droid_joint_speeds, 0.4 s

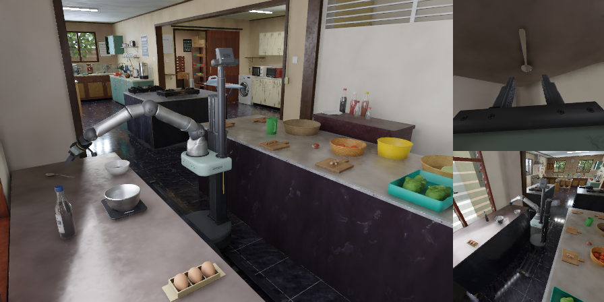R joints -5 53 -15 64 -29 31 -120, 821 -133 112, 53 -45 -72, 65 76 0, 44. Torso joints 435. Base. Camera 991 1729 712, -54 -78 -32, -82 57 0

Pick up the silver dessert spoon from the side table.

[0.04, 0.06, 0.02, -0.07, 0.01, 0.00, -0.02, 0.60, 0.000, 0.000, 0.000, 0.000]
